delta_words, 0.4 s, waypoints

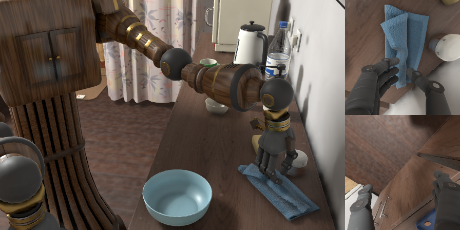R -256 593 435, 0 100 0, 82 0 57, 126, tips 0 -75 145, 23 74 147, 0 74 147, -23 74 147. L 280 577 720, 16 99 -1, 89 -14 43, 15, tips 0 17 145, 23 -15 146, 0 -16 147, -23 -15 147. Camera 1446, 0 49 87, 100 0 0

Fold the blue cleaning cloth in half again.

R right 0 L right 1 up 13 away 1 open 1t500500500i500500500m500500500r500500500
